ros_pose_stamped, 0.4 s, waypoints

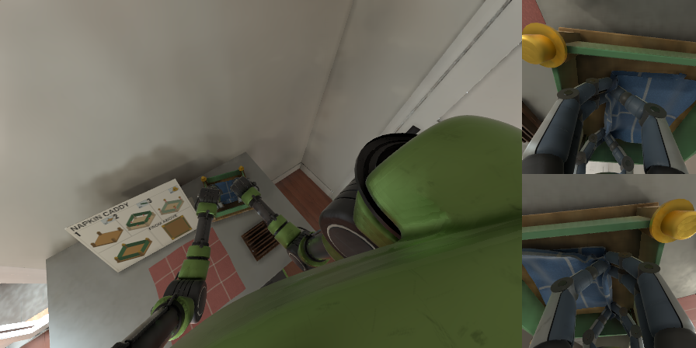R 506 -143 850, -1 5 -100, -98 18 2, 0, tips 0 -10 145, 12 4 146, -12 3 147. L 530 -28 849, -3 -4 -100, 98 -19 -2, 0, tips 0 10 145, 12 -4 146, -12 -3 147. Base. Camera 94 -35 1726, 47 -27 -84, -50 -87 0
right_pose: {position: {x: 0.5065, y: -0.1426, z: 0.8496}, orientation: {x: -0.639, y: 0.768, z: 0.025, w: 0.012}}
right_gripper: {position: 0.0000}
right_thumb: {thumb_x: 0.0000, thumb_y: -0.0104, thumb_z: 0.1446}
right_index: {index_x: 0.0115, index_y: 0.0036, index_z: 0.1459}
right_middle: {middle_x: -0.0115, middle_y: 0.0029, middle_z: 0.1473}
left_pose: {position: {x: 0.5297, y: -0.0281, z: 0.8493}, orientation: {x: 0.770, y: 0.638, z: -0.024, w: 0.007}}
left_gripper: {position: 0.0000}
left_thumb: {thumb_x: 0.0000, thumb_y: 0.0099, thumb_z: 0.1448}
left_index: {index_x: 0.0115, index_y: -0.0039, index_z: 0.1456}
left_middle: {middle_x: -0.0115, middle_y: -0.0034, middle_z: 0.1467}
base: {forward: 0.0000, left: 0.0000, turn_left: 0.000}

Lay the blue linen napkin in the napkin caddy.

right_pose: {position: {x: 0.4959, y: -0.1410, z: 0.8509}, orientation: {x: -0.639, y: 0.768, z: 0.025, w: 0.012}}
right_thumb: {thumb_x: 0.0000, thumb_y: 0.0047, thumb_z: 0.1375}
right_index: {index_x: 0.0115, index_y: -0.0072, index_z: 0.1405}
right_middle: {middle_x: -0.0115, middle_y: -0.0114, middle_z: 0.1402}
left_pose: {position: {x: 0.5181, y: -0.0263, z: 0.8509}, orientation: {x: 0.770, y: 0.638, z: -0.024, w: 0.007}}
left_thumb: {thumb_x: 0.0000, thumb_y: -0.0052, thumb_z: 0.1376}
left_index: {index_x: 0.0115, index_y: 0.0067, index_z: 0.1405}
left_middle: {middle_x: -0.0115, middle_y: 0.0102, middle_z: 0.1399}
base: {forward: -0.0001, left: 0.0001, turn_left: 0.000}
